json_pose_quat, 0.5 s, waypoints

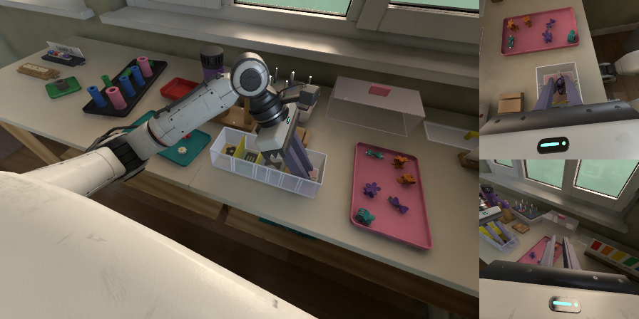R 465 -273 228, 78 45 -43, 50 -87 0, 18. L 449 11 30, 4 -57 -82, -100 -7 0, 27. Base. Head 25 52. Camera 138 32 424, 56 27 -78, 43 -90 0
{"right": {"position": [0.465, -0.273, 0.228], "rotation": [0.139, -0.816, -0.217, -0.518], "gripper": 0.018}, "left": {"position": [0.449, 0.011, 0.030], "rotation": [0.205, 0.698, -0.651, 0.218], "gripper": 0.027}, "base": [0.000, 0.000, 0.000], "head": [0.444, 0.901]}

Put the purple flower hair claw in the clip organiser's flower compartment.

{"right": {"position": [0.465, -0.273, 0.229]}, "left": {"position": [0.450, 0.010, 0.056], "gripper": 0.025}}
